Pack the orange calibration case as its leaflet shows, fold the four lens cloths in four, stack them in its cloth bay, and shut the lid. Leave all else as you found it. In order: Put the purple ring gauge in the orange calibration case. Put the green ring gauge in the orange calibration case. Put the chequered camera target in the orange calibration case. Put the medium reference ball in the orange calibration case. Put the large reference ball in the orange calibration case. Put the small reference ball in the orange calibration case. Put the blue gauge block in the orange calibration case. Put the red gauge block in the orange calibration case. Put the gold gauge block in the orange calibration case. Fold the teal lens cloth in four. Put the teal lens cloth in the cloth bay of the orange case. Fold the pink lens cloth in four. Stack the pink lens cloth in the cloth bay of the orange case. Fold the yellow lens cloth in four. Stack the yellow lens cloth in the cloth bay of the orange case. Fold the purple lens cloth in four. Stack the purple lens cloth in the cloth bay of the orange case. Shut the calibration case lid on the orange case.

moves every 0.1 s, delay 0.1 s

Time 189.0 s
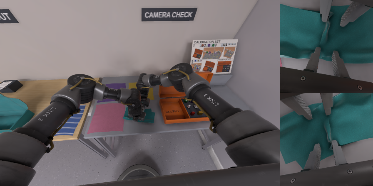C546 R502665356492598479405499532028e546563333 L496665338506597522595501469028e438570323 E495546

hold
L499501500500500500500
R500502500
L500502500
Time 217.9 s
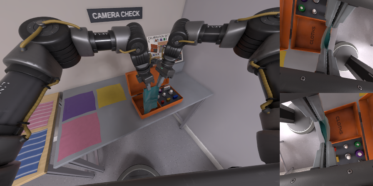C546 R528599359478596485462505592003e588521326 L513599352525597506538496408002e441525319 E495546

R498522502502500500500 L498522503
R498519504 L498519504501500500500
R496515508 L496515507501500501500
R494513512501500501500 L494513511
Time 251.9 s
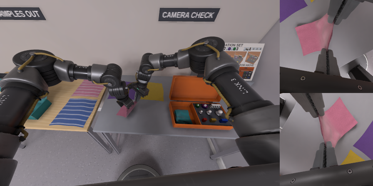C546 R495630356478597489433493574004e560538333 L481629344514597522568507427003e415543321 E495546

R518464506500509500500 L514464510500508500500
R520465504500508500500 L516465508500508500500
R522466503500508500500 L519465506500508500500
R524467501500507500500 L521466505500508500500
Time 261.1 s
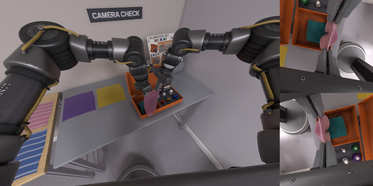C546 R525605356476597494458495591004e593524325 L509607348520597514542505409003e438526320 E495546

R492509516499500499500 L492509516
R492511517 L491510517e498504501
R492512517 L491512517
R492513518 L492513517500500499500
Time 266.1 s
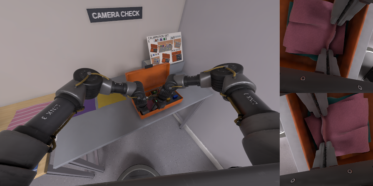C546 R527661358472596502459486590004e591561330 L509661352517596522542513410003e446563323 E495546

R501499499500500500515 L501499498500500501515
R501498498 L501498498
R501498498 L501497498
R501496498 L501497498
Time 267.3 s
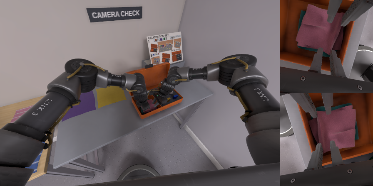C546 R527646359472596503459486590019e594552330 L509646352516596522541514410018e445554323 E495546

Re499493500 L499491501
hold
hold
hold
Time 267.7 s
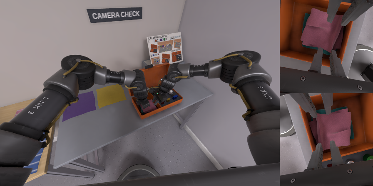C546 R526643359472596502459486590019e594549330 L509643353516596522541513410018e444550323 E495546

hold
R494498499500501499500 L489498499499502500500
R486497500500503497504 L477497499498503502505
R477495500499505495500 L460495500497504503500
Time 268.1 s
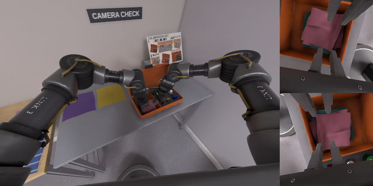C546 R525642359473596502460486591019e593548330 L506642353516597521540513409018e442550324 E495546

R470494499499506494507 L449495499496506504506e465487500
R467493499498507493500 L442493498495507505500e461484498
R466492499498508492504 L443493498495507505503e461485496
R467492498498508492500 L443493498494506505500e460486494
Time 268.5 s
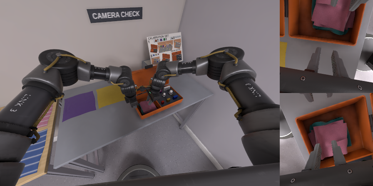C546 R513639359483598502468492594030e576546334 L485639352511598514531510405029e426544323 E495546

R468492499499507493503 L444492498494506505503
R468493498499507493500 L443493498494507505500
R468493498499507493500 L444493498495507505503
R469493498499507493500 L447493498495506505500
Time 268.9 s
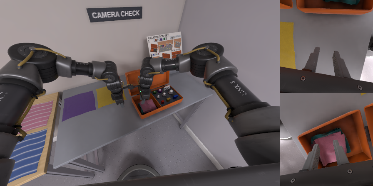C546 R502637358491600502476496597033e562544334 L465637352506600506523505403035e415540321 E495546

R473494499499506494504 L452494498496505505500
R479495499499505495500 L464495499497504504500e485491494
R487496500499503497500 L475497499497503503500e489491495
R493498499 L488498500
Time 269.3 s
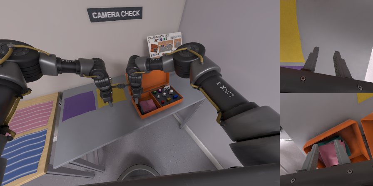C546 R492635358499600500483500599037e546544332 L449635351501600501516501401035e405537318 E495546

hold
hold
hold
hold
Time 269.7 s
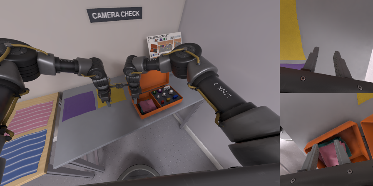C546 R491635358500600500484500599037e542543332 L446635351500600500516500401035e404536317 E495546

B500500504
B500500514
B500500530
R498500500 L498500499 B500500546
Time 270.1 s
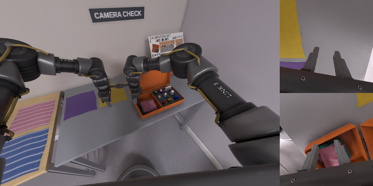C546 R491635358499600500484500599037e543543331 L446635351500600500516500401035e405535318 E495546

B500500558
R496500499 L496500499 B500500567
B500500572
B500500571
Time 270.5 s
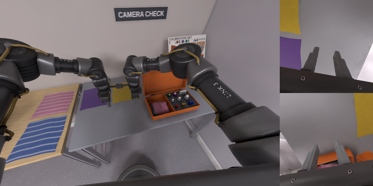C546 R490635358499600500484500599037e545544330 L446635351500600500516500401035e407535320 E495546

L501499499 B500500568
B500500561
R501499500 B500500549
B500500535
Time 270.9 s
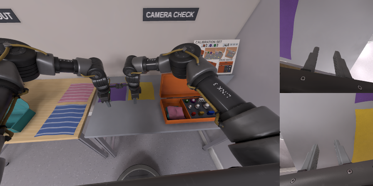C546 R490635358500600500484500599037e544544331 L446635351500600500516500401035e406535319 E495546

L503500500 B500500520
R503500500 B503500504
R504500500500501500500 L504500501 B513500492
L502500502 B527500483
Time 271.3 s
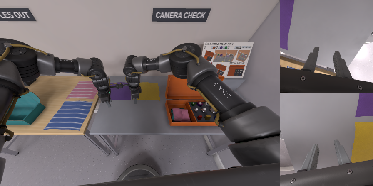C546 R491634358500600500484500599037e542544332 L446634351501600500516500401035e404536317 E495546

B541499476
L500504506 B550499470
B556498467
L501500501500501500500 B558498466
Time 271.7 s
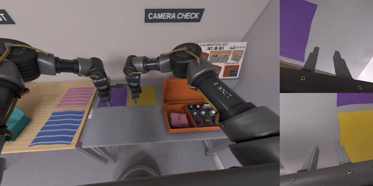C546 R491635358500600500485500599037e543543331 L447635351500600500516500401035e405536317 E495546

R502499499 B555498469
L501498498 B548499474
B537499479
B523500486
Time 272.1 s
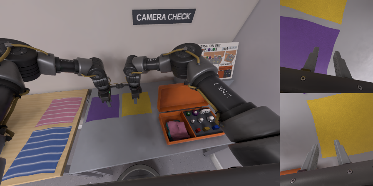C546 R491635358500600500485500599037e541543329 L446635351500600500515500401035e403535314 E495546

R499498496 L499498496 B510500494
hold
hold
hold
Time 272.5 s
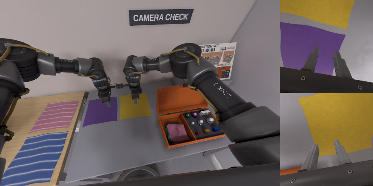C546 R491635358500600500485500599037e542544332 L446635351500600500515500401035e404536317 E495546

R500501502
hold
hold
hold
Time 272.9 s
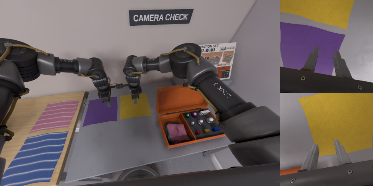C546 R491635358500600500485500599037e542544331 L446635351500600500515500401035e404536316 E495546

R500499499 L500499499
R499502504 L499502504
R499506511 L499506512
R499511519500501500500 L498510519500501500500
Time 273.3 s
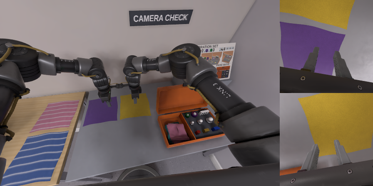C546 R491635359500600500484500599037e541544332 L446635353500600500515500401035e404536318 E495546

R500514524 L499513524
R501516525500501500500 L500516525
R503518523500501500500 L503517525500501500500
R507521519 L507520521
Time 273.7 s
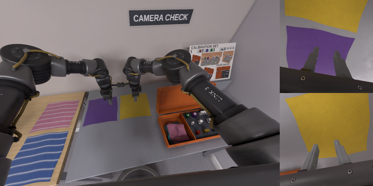C546 R491640368500600499486501599037e536549330 L446640361501600500514500401035e409540320 E495546

R511523516501501500500 L510522518
R517522512 L515523513
R520520508 L521521509
R524518507 L525519507
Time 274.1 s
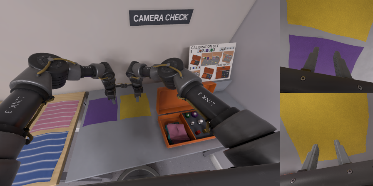C546 R496649373500600500487500599037e533556329 L450649368501600500513500401035e418548322 E495546

R524518506 L525518506
R523519506 L524519505
R522520505 L522520505
R519521503 L519521503
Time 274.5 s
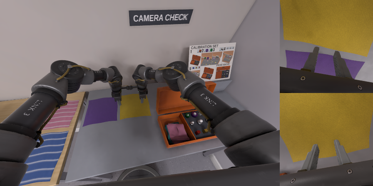C546 R504656376500600500487500599037e539561331 L460656370501600500513500401035e429556324 E495546

R515519501 L515520501
R511516499 L511516499
R507511498 L507512498
R503506499 L503506499
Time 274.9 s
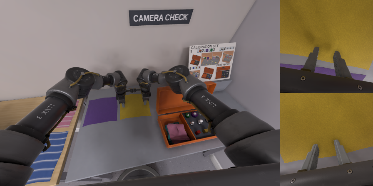C546 R510664376500600500487500599037e543565332 L465663370500600500513500401035e437563323 E495546

hold
hold
hold
R500500499 L500500500
R500502499 L500502500
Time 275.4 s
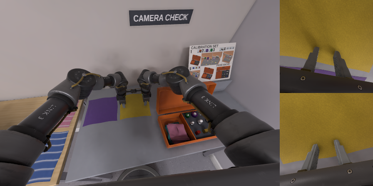C546 R511665376500600500487500599037e544566332 L466665370500600500513500401035e438564323 E495546

R500503500 L500503500
R500504500 L500504500
R500503500 L500503500
R500503500 L500503500
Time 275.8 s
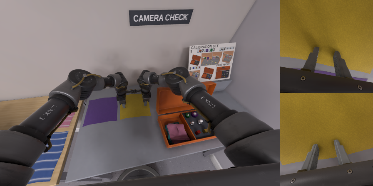C546 R511666376500600500487500599037e544567332 L466666370501600500513500401035e438565323 E495546

R500504500
hold
R500503500500500500495 L500504500500500501497
hold
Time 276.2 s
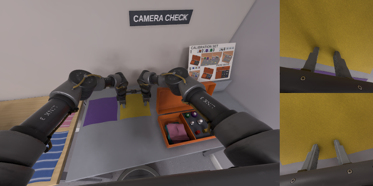C546 R511666377500600500487500599036e543568332 L466666371500600500513500401035e439565324 E495546

L500503500
hold
R500504501500500500496 L500503500500500500495
hold
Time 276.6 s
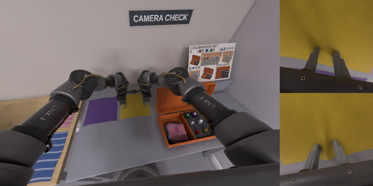C546 R511666376500600500487500599028e543568332 L466666371500600500513500401027e439565324 E495546

R500503500
hold
R500503501500500500496 L500504501500500500497
hold
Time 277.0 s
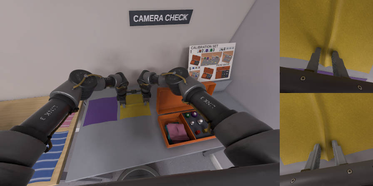C546 R511666376500600500487500599024e543568332 L466666371500600500513500401024e439565324 E495546

L499503501
hold
R500504501500500500496 L499503501500500500496
hold
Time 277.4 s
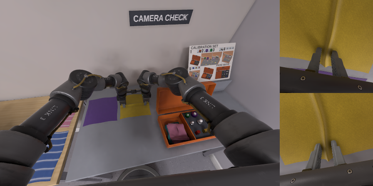C546 R511666376500600500487500599020e543568332 L466666371500600500513500401020e439565324 E495546

R500503500
hold
R500503500500500500496 L500504501500500500495
hold
hold
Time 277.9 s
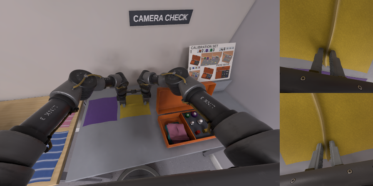C546 R511666376500600500487500599016e543568332 L466666371500600500513500401016e439565324 E495546

R500504501 L499503501
R500504501500500500496 L499503500500500500497
hold
hold
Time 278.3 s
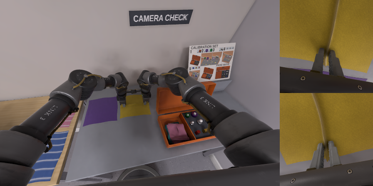C546 R511666377500600500487500599013e543568332 L466666371500600500513500401012e439565324 E495546

R500503501 L500504501
R500503501500500500495 L500503501500500500494
R500502501
R500502500500500500497 L499503501500500500497
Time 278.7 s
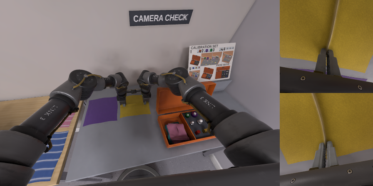C546 R511666377500600500487500599006e543568332 L466666371500600500513500401004e439565324 E495546

R500503500
hold
hold
R500504501500500500497
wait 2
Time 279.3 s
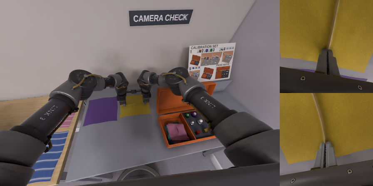C546 R511666377500600500487500599002e543568332 L466666371500600501513501401002e439565324 E495546

hold
R500498502 L499497502499500500500
R500491503499500500500 L499491503
R499483503 L500483504
R499478502 L500478503
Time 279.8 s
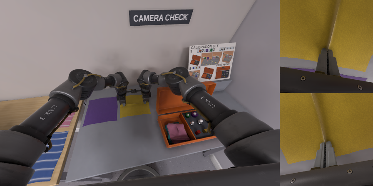C546 R511664377500600500487500599002e543567331 L466664371500600500513500401002e439564323 E495546

R499474501 L500474501
R500472501 L500472501
R499471502 L500472502
R500471502 L499472503
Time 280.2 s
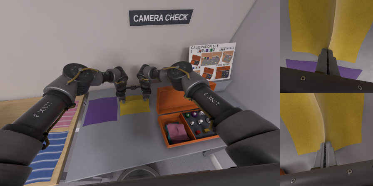C546 R510655378500600500487500599002e545560333 L466655372500600500513500401002e437558324 E495546

R499472501 L499472502
R498473500 L498473500
R494475498 L494475498
R489477498 L490477497
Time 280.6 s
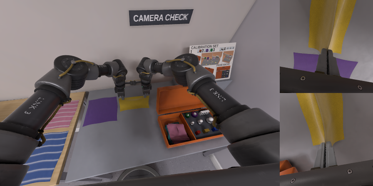C546 R510644378500600500487500599002e546553333 L466644372500600500513500401002e435550324 E495546

R484479497 L484479497
R480481496 L480481496
R477484494500502500500 L476484496499501500500e477482496
R475488490500503500500 L475488495500503500500
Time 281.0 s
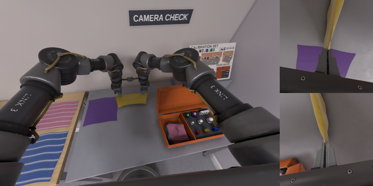C546 R504636377500600500487500599002e542548332 L460636371500600500513500401002e428544323 E495546

R475491484500505500500 L474492492500506500500
R476494478500507500500e492493497 L475494489500508500500
R477497470500510500500e500489499 L476496485499510500500
R480499463500512500500e504489500 L479498482499512500500
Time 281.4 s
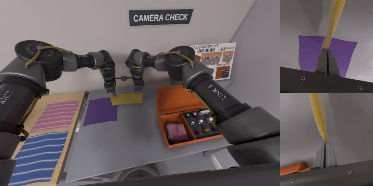C546 R495632371500600500493500600002e537545331 L450632369500600500506500400002e418538321 E495546

R483500458500514500500e507492501 L483500479500513500500
R486500455499515500500e507493501 L488500477500515500500
R491499453499516500500e508492501 L494500477500516500500
R495500452499516501500e509490501 L499500477500516500500
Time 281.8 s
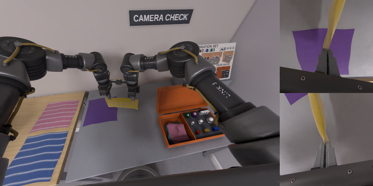C546 R488632356500600500511500599002e539542331 L443632361500600500489500401002e408535318 E495546

R499500453500516500500e508493501 L504500477500515500500
R502500454499516500500e507496501 L508499477500515500500
R502500457499515500500e504495500 L510499479500515500500
R502500461499514500500e501493499 L510500480499514500500
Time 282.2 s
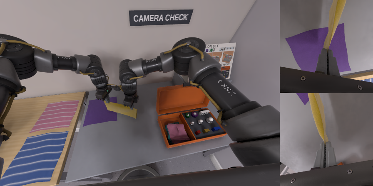C546 R487632336500600500534500594002e543538331 L445632351500600500466500406002e403532316 E495546

R501500466500511500500 L509500483499512500500
R501500471499510500500 L507500485500510500500
R501500479499507500500 L505500489500507500500
R501500486499505500500 L504500492500504500500
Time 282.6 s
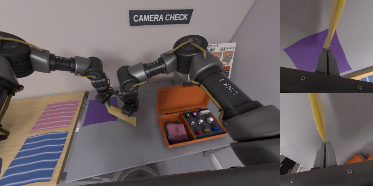C546 R487631325500600500547500588002e542537331 L448631345500600500453500412002e404531316 E495546

L502500496500502500500
hold
L500500500
hold
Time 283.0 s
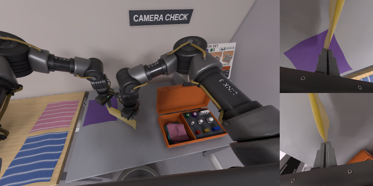C546 R487631321500600499551501586002e542538331 L448632343500600500449500414002e403530316 E495546

hold
R500500499
hold
B497500502
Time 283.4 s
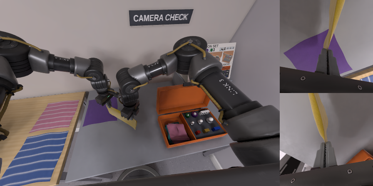C546 R487632321500600499551501586002e542538331 L448632343500600500449500414002e404530316 E495546

R500500500 B487500510
B472499522
R499498496501500500500 B459499534
L498496493 B448498542
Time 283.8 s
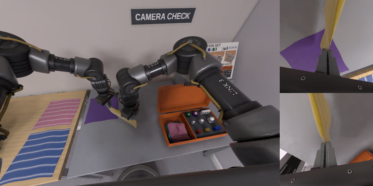C547 R487632320499600498551502586002e542538328 L448632342500600499449499414002e403530313 E495546

B441497547
L499497495 B440497548
B446498541
B455498534
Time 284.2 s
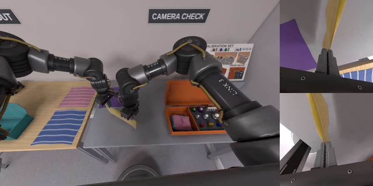C546 R487631322500600500551500586002e541538331 L448631344500600501449501414002e403530314 E495546

L503503506 B467499525
B483499512
L501501503
R501501503
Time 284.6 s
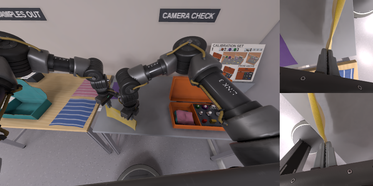C546 R487631321500600500551500586002e542538332 L448631344500600500449500414002e403530317 E495546

hold
hold
hold
hold
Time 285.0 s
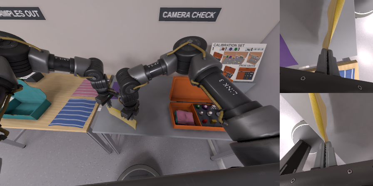C546 R487632321500600499551501586002e542538330 L448632343500600500449499414002e403530315 E495546

hold
hold
hold
hold
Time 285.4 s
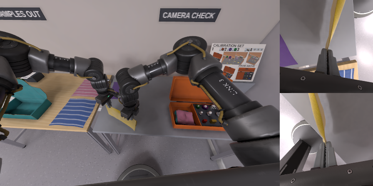C546 R487632321500600500551501586002e542538331 L448631343500600500449500414002e404530316 E495546

B500500500
hold
hold
hold
